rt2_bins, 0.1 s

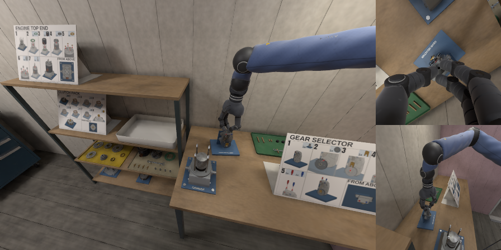R 727 -51 1000, 0 1 -100, 62 78 1, 0, tips 0 -12 176, 15 12 178, -15 5 175. Base. Camera 140 19 1453, 76 21 -62, 27 -96 0

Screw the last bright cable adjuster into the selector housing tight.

0 129 128 130 128 128 139 249 128 127 128 128 130 128 128 129 128 128 128 128
